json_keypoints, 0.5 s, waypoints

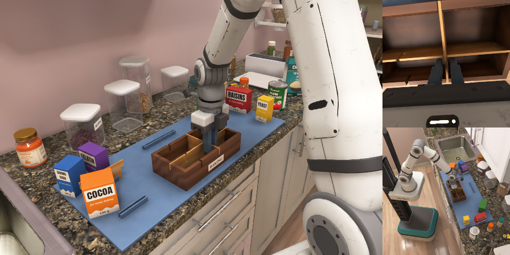R 516 -12 63, 0 0 -100, 43 -91 0, 14. Camera -93 297 503, 81 -33 -48, -39 -92 -2
{"arm": {"points": [516.7, -12.4, 182.8, 508.8, 3.3, 62.9, 523.3, -27.5, 62.7]}}

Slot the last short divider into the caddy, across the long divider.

{"arm": {"points": [516.5, 21.3, 243.1, 511.9, 37.6, 123.1, 521.3, 4.9, 123.1]}}
